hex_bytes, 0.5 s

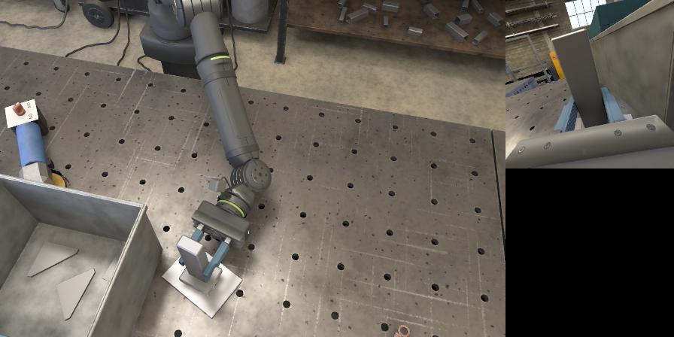R -108 762 285, -47 0 -88, -88 0 47, 44. Camera 1736, 0 83 55, 100 0 0

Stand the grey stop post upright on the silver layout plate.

74180A7FE7FF836800B12
